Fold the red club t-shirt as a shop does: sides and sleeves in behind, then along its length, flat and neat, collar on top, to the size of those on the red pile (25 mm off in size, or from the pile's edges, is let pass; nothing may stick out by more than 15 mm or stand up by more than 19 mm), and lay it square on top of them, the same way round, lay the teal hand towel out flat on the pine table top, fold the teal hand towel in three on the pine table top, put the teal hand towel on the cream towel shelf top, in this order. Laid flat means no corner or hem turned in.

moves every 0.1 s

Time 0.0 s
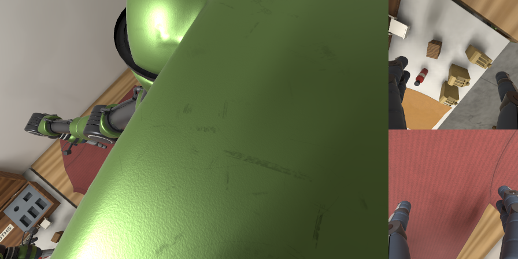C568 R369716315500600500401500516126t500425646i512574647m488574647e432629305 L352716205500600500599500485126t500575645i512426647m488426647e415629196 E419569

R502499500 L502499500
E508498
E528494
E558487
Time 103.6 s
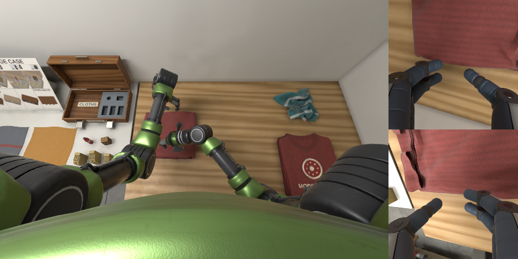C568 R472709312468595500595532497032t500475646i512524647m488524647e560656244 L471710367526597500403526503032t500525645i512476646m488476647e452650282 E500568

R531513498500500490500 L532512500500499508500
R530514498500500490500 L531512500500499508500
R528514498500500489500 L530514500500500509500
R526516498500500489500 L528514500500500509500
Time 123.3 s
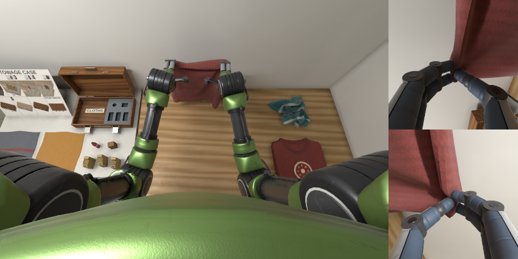C568 R531658389503531595501405531000t500493645i512506646m488507647e551655264 L474658391503531595499595469000t500509645i512493647m488494647e450655266 E500568

hold
hold
hold
hold
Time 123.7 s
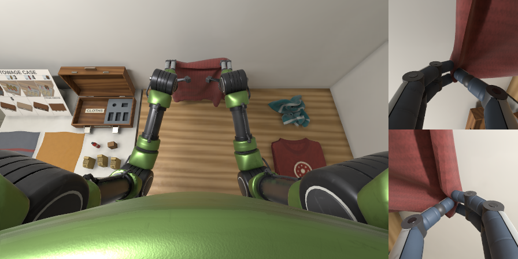C568 R532657391501531595500405531000t500493645i512506646m488507647e551655265 L475658391500531595500595469000t500509645i512493647m488494647e450655266 E500568

R500499499
hold
hold
hold
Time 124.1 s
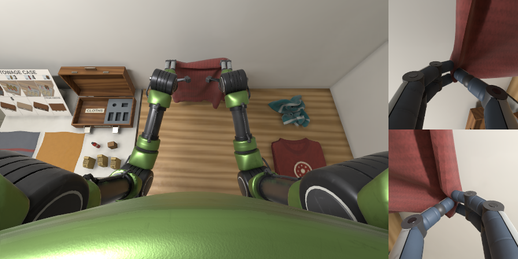C568 R532657391501531595500405531000t500493645i512506646m488507647e551655265 L475658391500531595500595469000t500509645i512493647m488494647e450655266 E500568

L500499499
R500499498501499500500
hold
hold
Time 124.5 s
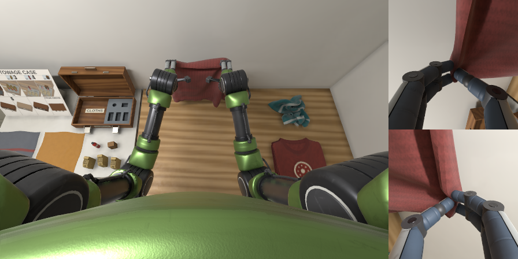C568 R532657391500530595500405530000t500493645i512506646m488507647e551655265 L475658391500531595500595469000t500509645i512493647m488494647e450655266 E500568

R500499499
hold
hold
hold
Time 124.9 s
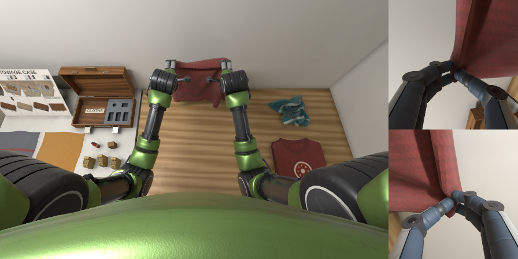C568 R532657391500530595500405530000t500493645i512506646m488507647e551655265 L475658391500531595500595469000t500509645i512493647m488494647e450655266 E500568

hold
hold
hold
hold
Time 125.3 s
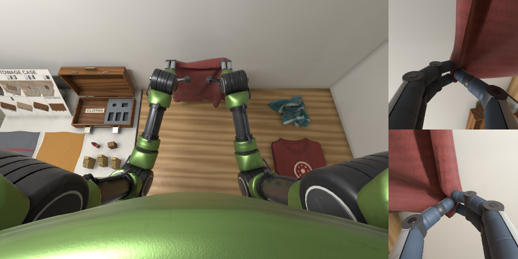C568 R532657391500530595500405530000t500493645i512506646m488507647e551655265 L475658391500531595500595469000t500509645i512493647m488494647e450655266 E500568

hold
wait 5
B498498500
B492491500
B484482500
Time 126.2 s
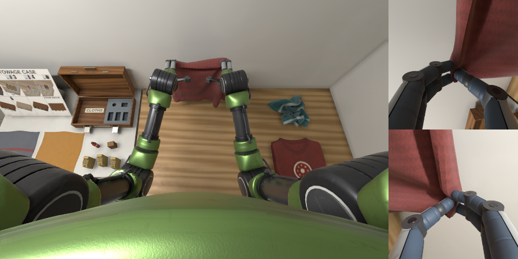C568 R532658390500531595500405531000t500493645i512506646m488507647e553655263 L475658391501531595500595469000t500509645i512493647m488494647e451655265 E500568

L503498496500499501500 B476473500
R506497494500500500500 B470465500
B464458500
B459453500
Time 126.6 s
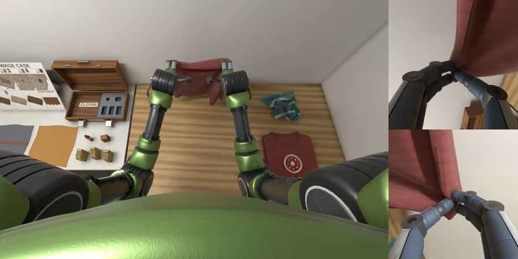C568 R533657390500531595500405531000t500493645i512506646m488507647e553655264 L476658390500531595500595469000t500509645i512493647m488494647e451655265 E500568

B456451500
B456450500
R499500500 B457450500
B458452500
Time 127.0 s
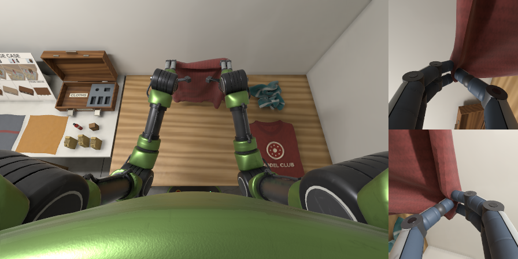C568 R532657391500531595500405531000t500493645i512506646m488507647e551655265 L475658391499531595500595469000t500509645i512493647m488494647e450655267 E500568

B461456500
B466461500
B472467500
B479475500
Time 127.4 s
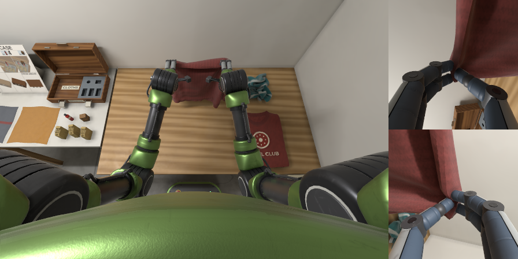C568 R532657391500531595500405531000t500493645i512506646m488507647e552655265 L474657392499531595500595469000t500509645i512493647m488494647e451655267 E500568

B487485500
B494493500
B499494500
B500486500
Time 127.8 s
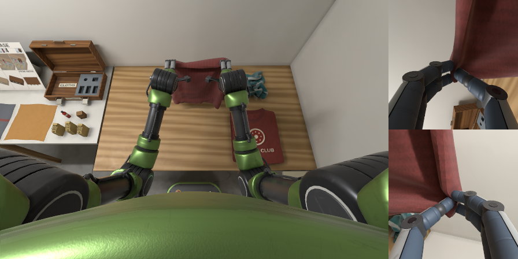C568 R532657391500531595500405531000t500493645i512506646m488507647e551655266 L474658392499531595500595469000t500509645i512493647m488494647e450655267 E500568

L501499499 B500473500
B500462499
B499452499
B499445499
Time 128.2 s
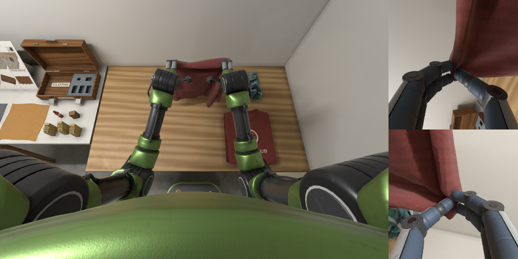C568 R534657390500531595500405531000t500493645i512506646m488507647e554655264 L477658391500531595500595469000t500509645i512493647m488494647e453655266 E500568

B499440499
B499438499
B499438499
B500439500
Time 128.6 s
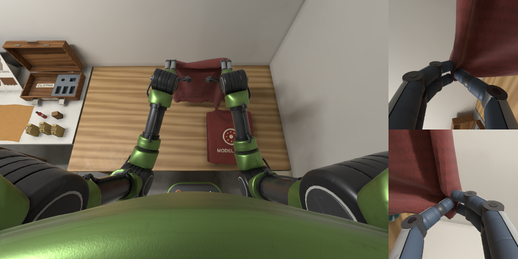C568 R532657391500531595500405531000t500493645i512506646m488507647e551655265 L475658391499531595500595469000t500509645i512493647m488494647e450655266 E500568

B500443500
B499448499
B499456499
B500465499
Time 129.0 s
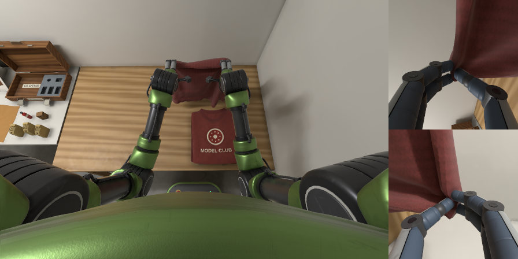C568 R531657391500531595500405531000t500493645i512506646m488507647e550655265 L474658391499531595500595469000t500509645i512493647m488494647e449655266 E500568

B500475500
B500486500
hold
hold
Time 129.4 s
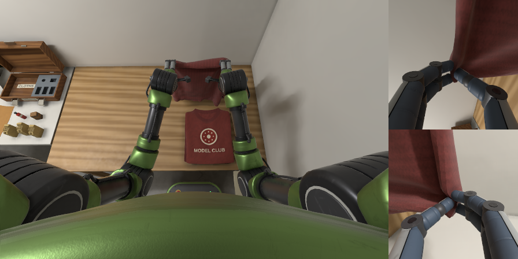C568 R531657391500531595500405531000t500493645i512506646m488507647e549655265 L474658391499531595500595469000t500509645i512493647m488494647e448655266 E500568

hold
hold
hold
hold
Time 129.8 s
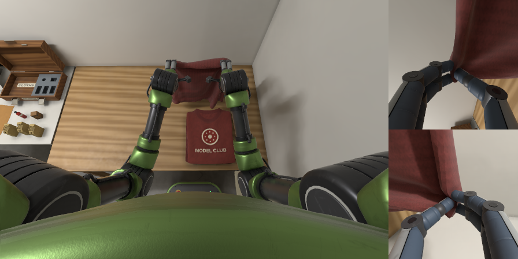C568 R532657391500531595500405531000t500493645i512506646m488507647e552655265 L475658391500531595500595469000t500509645i512493647m488494647e451655267 E500568

hold
hold
hold
hold
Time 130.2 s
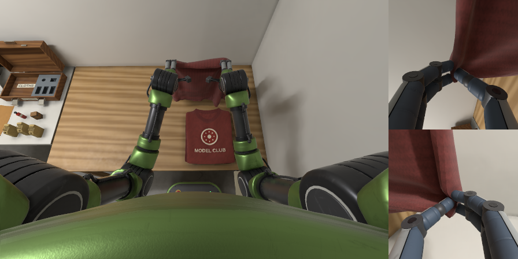C568 R532657391500531595500405531000t500493645i512506646m488507647e551655265 L475658391499531595500595469000t500509645i512493647m488494647e450655266 E500568

hold
hold
hold
hold
